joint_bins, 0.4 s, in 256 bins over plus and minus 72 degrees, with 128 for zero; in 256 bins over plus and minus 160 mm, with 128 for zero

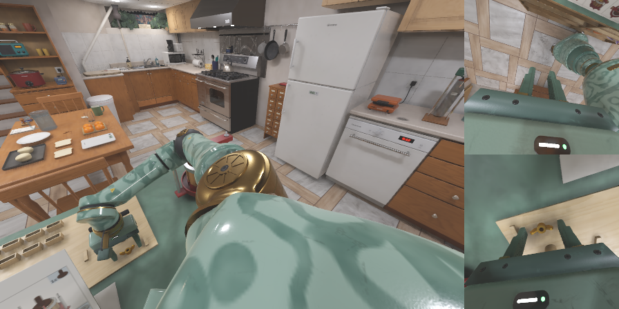R joints 67 61 -88 101 -132 83 68, 420 -334 25, -1 1 -100, 75 66 0, 62. L joints 123 59 -96 119 154 -123 62, 376 263 350, -1 0 -100, -66 -75 0, 26. Torso joints 390. Base. Head -86 35. Camera 55 -88 595, 6 -82 -57, -100 -7 0

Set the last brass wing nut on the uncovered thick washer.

128 128 128 128 128 128 128 50 128 128 128 128 128 128 128 61 128 128 128 128 128 128
